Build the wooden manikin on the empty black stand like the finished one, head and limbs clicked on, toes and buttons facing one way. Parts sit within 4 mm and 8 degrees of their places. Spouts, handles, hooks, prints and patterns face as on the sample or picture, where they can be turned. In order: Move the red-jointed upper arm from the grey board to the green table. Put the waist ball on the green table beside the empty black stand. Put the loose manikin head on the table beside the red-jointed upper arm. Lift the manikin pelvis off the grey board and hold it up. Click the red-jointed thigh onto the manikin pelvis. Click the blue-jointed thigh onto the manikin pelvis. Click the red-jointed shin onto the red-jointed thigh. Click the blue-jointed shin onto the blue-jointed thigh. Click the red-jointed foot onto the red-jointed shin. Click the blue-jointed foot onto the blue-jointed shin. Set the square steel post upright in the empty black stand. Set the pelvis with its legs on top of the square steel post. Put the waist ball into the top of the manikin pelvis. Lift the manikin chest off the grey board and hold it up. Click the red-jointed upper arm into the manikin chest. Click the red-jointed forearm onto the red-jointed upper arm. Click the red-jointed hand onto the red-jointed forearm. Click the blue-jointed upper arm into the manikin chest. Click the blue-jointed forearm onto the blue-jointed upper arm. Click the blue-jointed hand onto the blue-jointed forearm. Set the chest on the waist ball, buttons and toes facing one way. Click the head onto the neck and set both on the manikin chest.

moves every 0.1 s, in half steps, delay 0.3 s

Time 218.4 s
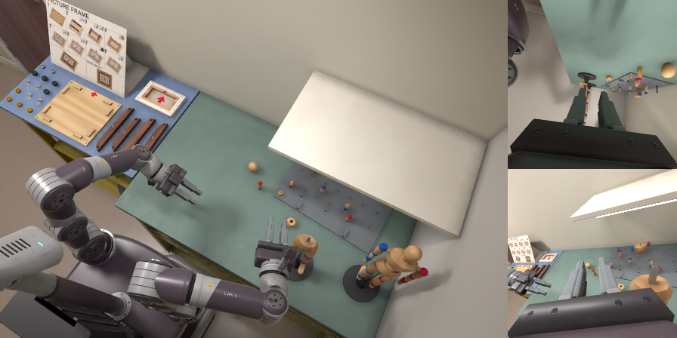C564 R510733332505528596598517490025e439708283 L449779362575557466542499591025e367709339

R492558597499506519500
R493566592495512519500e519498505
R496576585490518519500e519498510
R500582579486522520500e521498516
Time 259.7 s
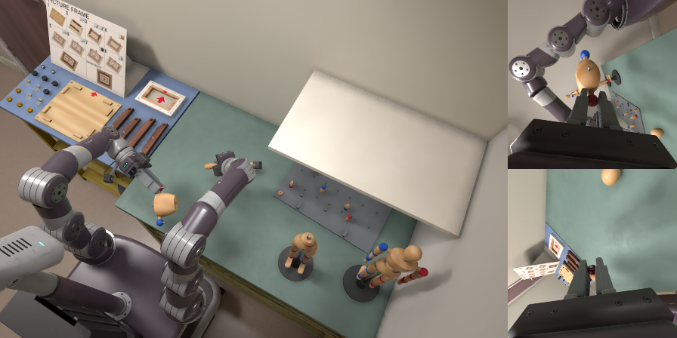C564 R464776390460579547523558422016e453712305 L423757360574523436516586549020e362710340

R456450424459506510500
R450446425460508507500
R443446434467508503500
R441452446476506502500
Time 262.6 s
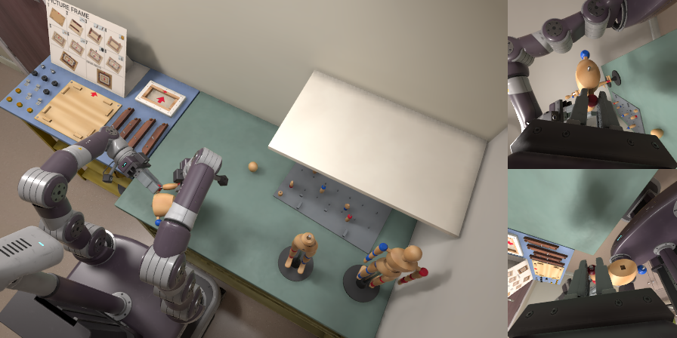C564 R437757362453588508508514401016e444709292 L422757360573523436516586549020e362710341

hold
hold
hold
hold
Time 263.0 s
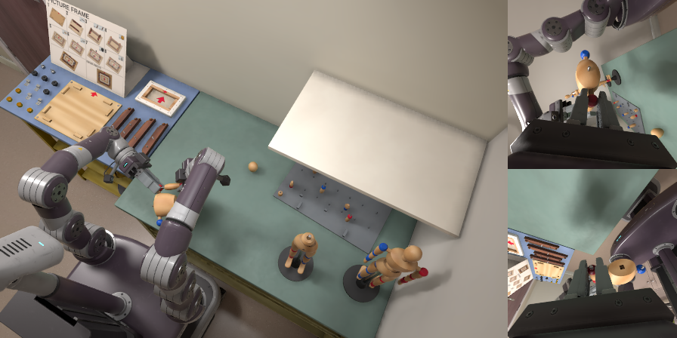C564 R439756362452587508508514401016e444709292 L423757360574523436516586549020e362710340

hold
R495500499499500503500
R487502498
R487502498500500500500
R489500497
hold
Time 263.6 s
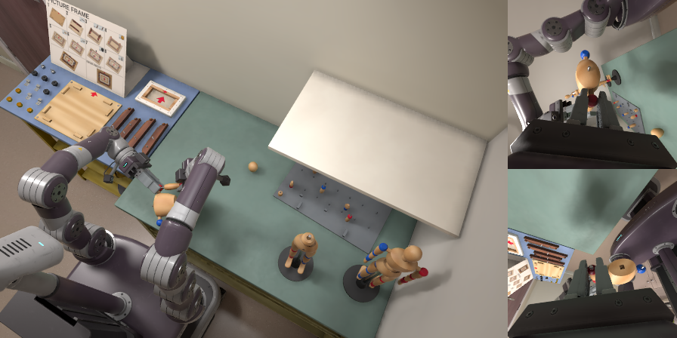C564 R438757362451587508508514401016e444709292 L423757360574523436516586549020e362710340

hold
hold
R497500499
R495500499 L502498499
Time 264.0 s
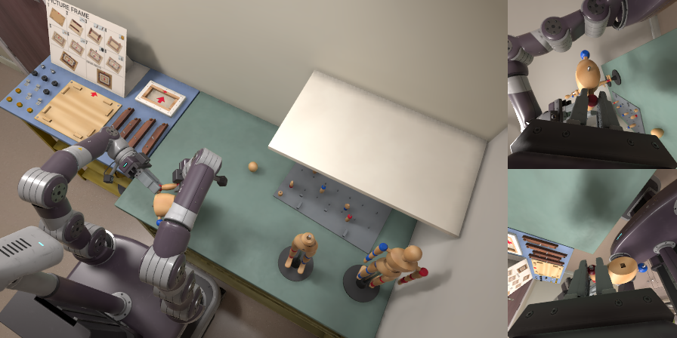C564 R437757362451587508508514401016e444709292 L423757359574523436516586549020e362710340

R492500498 L503498498
R492500498 L505498497
R491500496499500503500 L505498497499498498500
hold
hold
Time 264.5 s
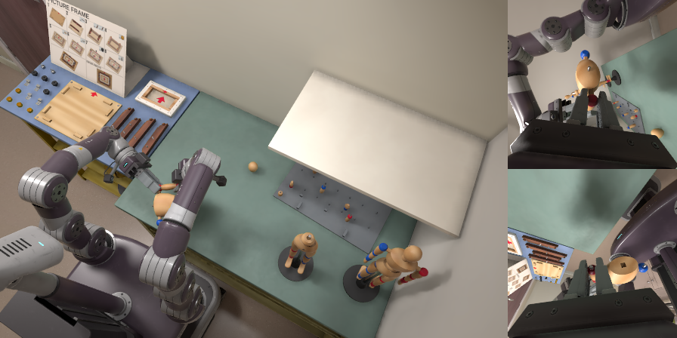C564 R436757362452587508508514401016e443709291 L423757359573523436516586549020e362710341

hold
R495500499
L503498498
R497498499500500500500 L502498499500500500500
R499496498 L499498498
R501496497 L497498499
L496500498
hold
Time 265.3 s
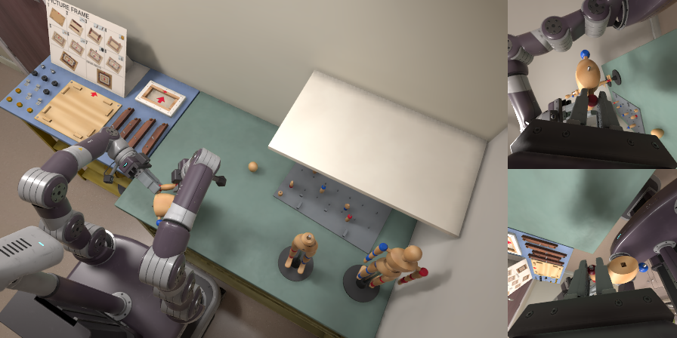C564 R436757362452587508508514401016e443709291 L423757359574522436516586548020e362710341

R503498498 L497500499
hold
hold
R502496499500500500518
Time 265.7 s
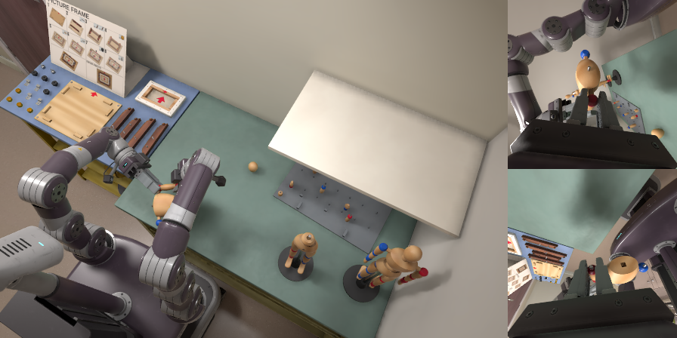C564 R436757361452587508508514401016e443709291 L423757359574522436516586548020e362710340

hold
hold
hold
R503496498
R511480496
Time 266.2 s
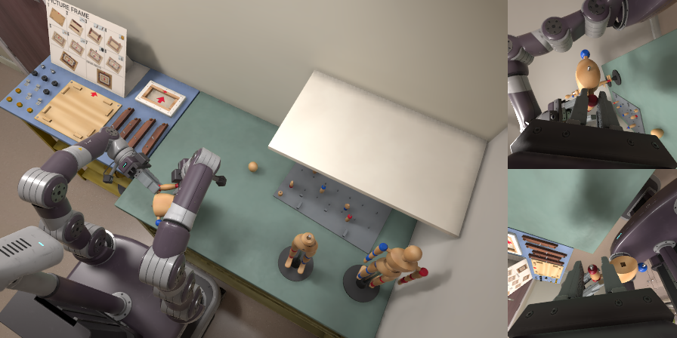C564 R436757362452587508508513401034e443709291 L423757359574522436516586548020e362710340

R523460491
R538440478
R554436466502500499500
R567470461513502499500
R572516465524502502500
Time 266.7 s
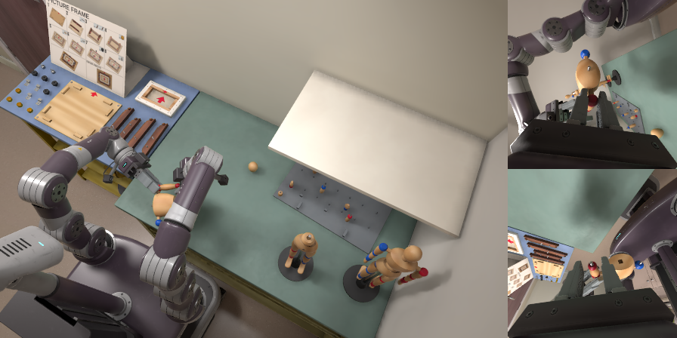C564 R439751361452587508508514401034e444709292 L423757359574522436516586548020e362710340

R572548488532502500500
R567558516537502497500
R568560537539504491500
R570556545538508485500
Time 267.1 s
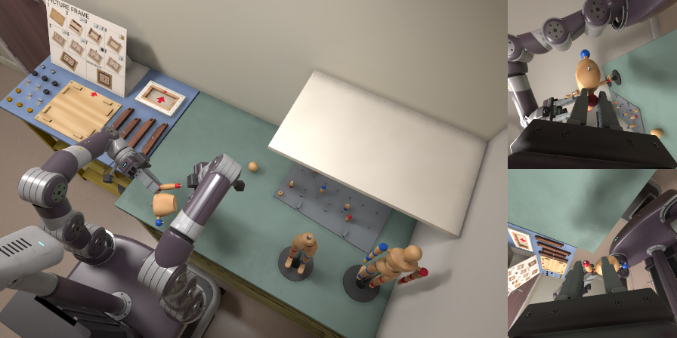C564 R451747354451585517507523403034e444708288 L423757359573522436516586548020e362710341

R574554545536512482500
R581550543534512478500
R586548540532514475500
R592546539527518471500
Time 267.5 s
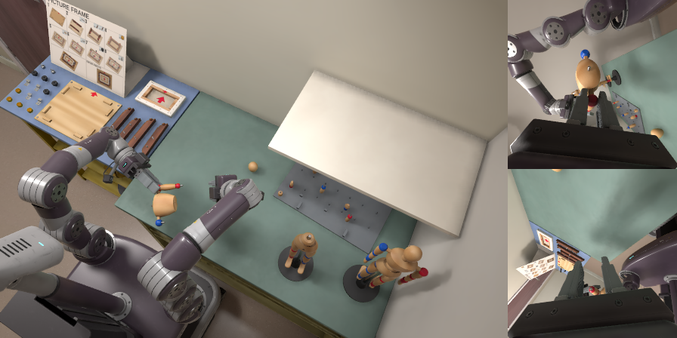C564 R465758360455580540506548412034e445708287 L423757359574522436516586548020e362710340

R595542533523520468500
R598540529520520467500
R602540520515520466500
R602540512509522464500
